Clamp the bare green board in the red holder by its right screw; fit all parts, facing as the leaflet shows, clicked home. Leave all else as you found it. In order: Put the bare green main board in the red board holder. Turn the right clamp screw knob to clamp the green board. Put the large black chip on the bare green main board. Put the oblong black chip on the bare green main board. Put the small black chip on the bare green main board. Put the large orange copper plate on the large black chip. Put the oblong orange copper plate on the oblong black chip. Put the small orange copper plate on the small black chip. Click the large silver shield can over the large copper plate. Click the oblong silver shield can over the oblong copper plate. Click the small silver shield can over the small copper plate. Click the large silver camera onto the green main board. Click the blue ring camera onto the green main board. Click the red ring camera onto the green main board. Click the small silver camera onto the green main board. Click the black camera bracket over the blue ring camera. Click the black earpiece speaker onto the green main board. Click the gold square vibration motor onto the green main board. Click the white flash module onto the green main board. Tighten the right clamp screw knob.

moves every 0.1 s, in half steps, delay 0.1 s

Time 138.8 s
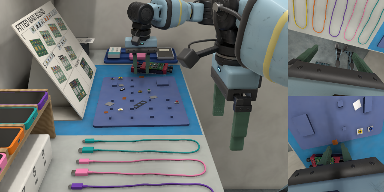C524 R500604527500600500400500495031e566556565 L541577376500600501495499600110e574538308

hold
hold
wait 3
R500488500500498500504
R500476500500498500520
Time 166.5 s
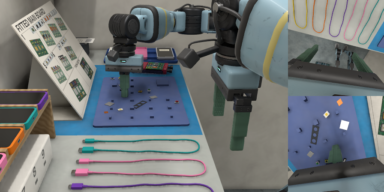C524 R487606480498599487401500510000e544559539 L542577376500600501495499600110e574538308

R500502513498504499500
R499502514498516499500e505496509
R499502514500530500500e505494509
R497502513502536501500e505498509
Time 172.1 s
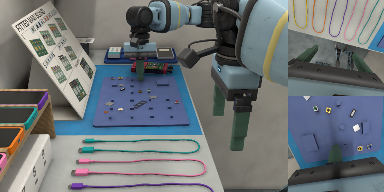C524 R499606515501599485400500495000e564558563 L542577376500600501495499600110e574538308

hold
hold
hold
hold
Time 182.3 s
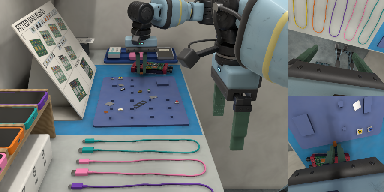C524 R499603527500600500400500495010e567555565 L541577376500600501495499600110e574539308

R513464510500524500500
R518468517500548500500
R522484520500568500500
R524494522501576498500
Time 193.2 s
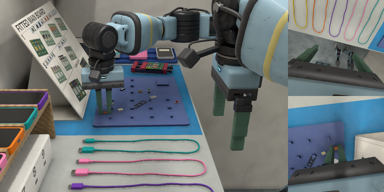C524 R475606451500600500401500487013e534555500 L542577376500600501495499600110e574538308

R486502499
R487502500
R487502500
hold
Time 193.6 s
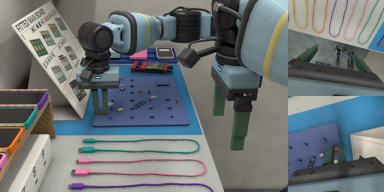C524 R473606451501600500400501496013e534555497 L542577376500600501495499600110e574538308

R497502500500500500505
hold
hold
hold
hold
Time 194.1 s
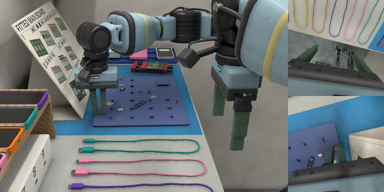C524 R471606451501600500400501496013e534555495 L542577376500600501495499600110e574538308

hold
R497500500
R497492500
R500486500
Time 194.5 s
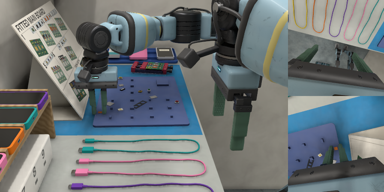C524 R471606451501600500400501496018e534555495 L542577376500600501495499600110e574538308

R501488498
hold
hold
hold
R499476502502510501500
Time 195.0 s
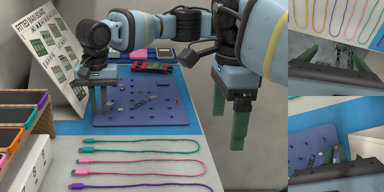C524 R471604451501600500400501496018e534554495 L541577376500600501495499600110e574538308

R497454500502522501490
R497458500504548501500
R497478500508570499500
R496490502510580497500
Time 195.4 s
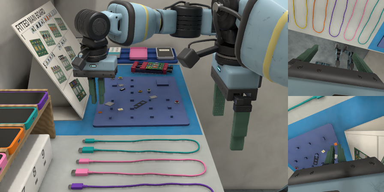C524 R471597451500600501401500515005e534550493 L542577376500600501495499600110e574538308

R496494499507580498500
R497498500505564497500
R499500502504546498500
R497500500504538498500
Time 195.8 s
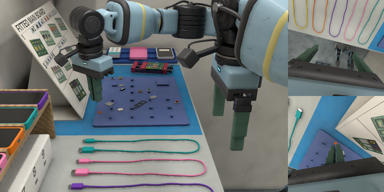C524 R470596451505600505423500564005e536549483 L541577376500600501495499600110e574538308

R499500502502536497500
R503498500501526498500
R500500503502512501500
R499500502
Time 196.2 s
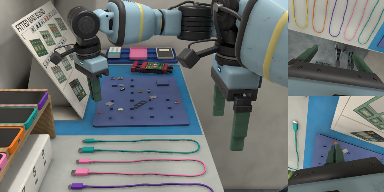C524 R470596451508600505442501582005e538548474 L542577376500600501495499600110e574538308

R500500500500500500500e502500494
R501500498
hold
hold
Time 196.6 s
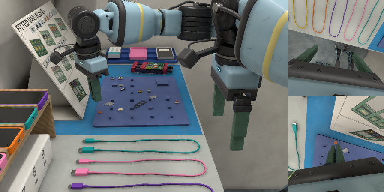C524 R470596452508600505444500583005e538548473 L541577376500600501495499600110e574538308

hold
Re498500509
R502500501e490504525
R504500501e486502540 B502500500
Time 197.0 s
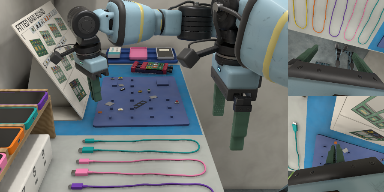C524 R470596452508600506443500582005e538548474 L541577376500600501495499600110e574538308

R507502501 B504500500
R509502502 B505500500
R511502499 B506500500
R516500500 B507500500
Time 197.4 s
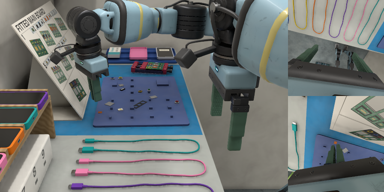C524 R470596452508600506443500582005e534548483 L540577376500600501495499600110e573538308

R514500501 B507500500
R514502501 B507500500
R516502500 B508500500
R516500500 B508500500
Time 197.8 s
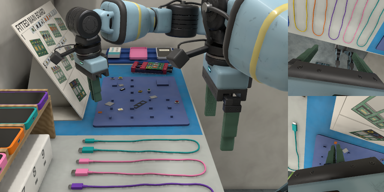C524 R470596452508600506443500582005e530549490 L537577376500600501495499600110e570538308

R513500503 B507500500
R513500500 B506500500
R512500502 B505500500
R508500499 B504500500
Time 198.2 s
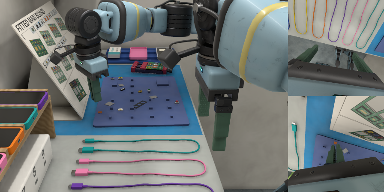C524 R470596452508600505443500582005e527550495 L534577375500600501495499600110e566538307

R504500501 B503500500
R503498500
hold
hold
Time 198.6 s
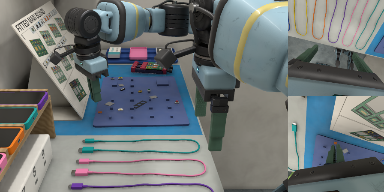C524 R470596452508600505443500582005e525550497 L533577375500600501495499600110e565538307

hold
hold
R498500499501516498500
R498500499502534497500
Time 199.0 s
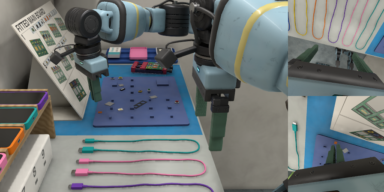C524 R470596452508600505443500582005e525550497 L533577375500600501495499600110e565538307

R498500499502548497500
R497502500501554496500
R497504500501550496500
R497508500501542496500
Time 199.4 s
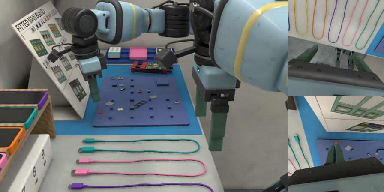C524 R470596451512599504468500595005e526550494 L533577375500600501495499600110e565538307

R498514499502528497500
R500520500501516498500
R500514500
hold
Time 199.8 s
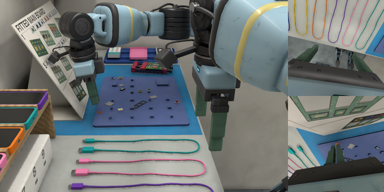C524 R469599451516599501495500600005e526552492 L533577375500600501495499600110e565538307

R500500500
hold
hold
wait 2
R522514502
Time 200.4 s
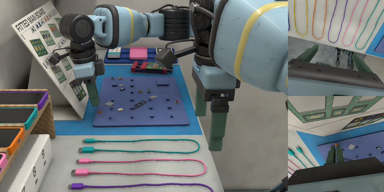C524 R469600452515599501496500600005e526553492 L533577375500600501495499600110e565538307

R543526504e497522564
R536532506e502518555
R517526504
R506516499
